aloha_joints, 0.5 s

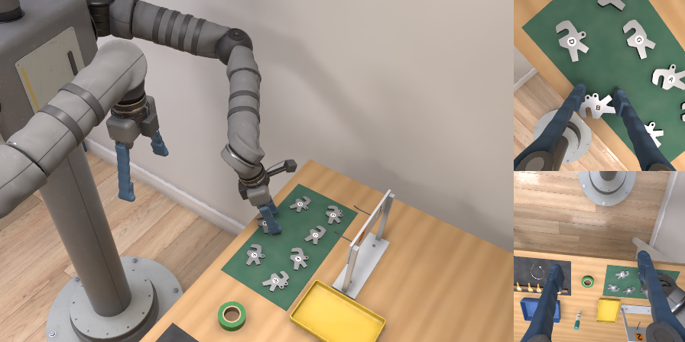R joints 100 37 -79 121 -118 125 -142, 399 -115 292, 0 0 -100, -7 100 0, 124. L joints 78 20 -98 85 -147 95 71, 609 92 19, 27 15 -95, 49 -87 0, 47. Camera 879 -654 965, -28 66 -70, 92 40 1
[1.368, 0.351, -1.719, 1.480, -2.563, 1.657, 1.237, 0.38, 1.746, 0.648, -1.382, 2.105, -2.058, 2.177, -2.478, 1.00]

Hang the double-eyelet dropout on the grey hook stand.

[1.370, 0.388, -1.730, 1.541, -2.549, 1.584, 1.117, 0.38, 1.746, 0.648, -1.381, 2.105, -2.058, 2.177, -2.478, 1.00]
